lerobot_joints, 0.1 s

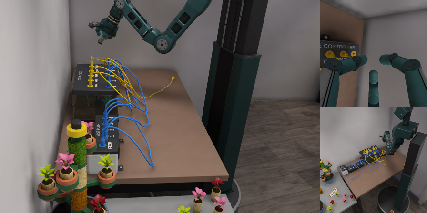R joints 46 26 106 9 -105 71, 406 -421 1016, 5 -75 -66, -57 -56 60, 27, tips 0 -22 152, 19 11 152, -19 11 152. Torso joints 722. Base. Camera 1002 1231 1529, -45 -77 -45, -88 47 8
{"j1.pos": 46.3, "j2.pos": 25.5, "j3.pos": 106.0, "j4.pos": 8.6, "j5.pos": -105.4, "j6.pos": 71.4, "grip.pos": 19, "thumb_x.pos": 0.0, "thumb_y.pos": -22.2, "thumb_z.pos": 152.2, "index_x.pos": 18.8, "index_y.pos": 10.9, "index_z.pos": 152.2, "middle_x.pos": -19.1, "middle_y.pos": 11.1, "middle_z.pos": 152.2, "t1.pos": 722.1, "forward.pos": 0.0, "left.pos": 0.0, "turn_left.pos": 0.0}

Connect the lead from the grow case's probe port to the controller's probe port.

{"j1.pos": 47.0, "j2.pos": 22.7, "j3.pos": 108.3, "j4.pos": 1.6, "j5.pos": -105.0, "j6.pos": 61.8, "grip.pos": 19, "thumb_x.pos": 0.0, "thumb_y.pos": -22.5, "thumb_z.pos": 152.3, "index_x.pos": 19.3, "index_y.pos": 11.1, "index_z.pos": 152.4, "middle_x.pos": -19.5, "middle_y.pos": 11.6, "middle_z.pos": 152.3, "t1.pos": 722.1, "forward.pos": -0.1, "left.pos": 0.0, "turn_left.pos": 0.0}
